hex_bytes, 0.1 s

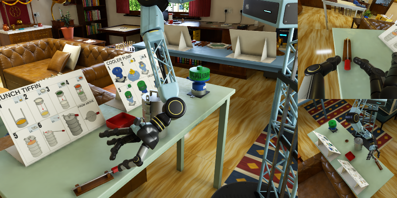R -130 566 734, -75 50 -44, -56 -13 82, 36, tips 0 -31 176, 30 125 157, 0 28 178, -30 125 157. Base. Camera 627, -2 41 91, 100 4 0

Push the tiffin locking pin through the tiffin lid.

7EE804810800800800C28800800800800800800800800800800800800800800800
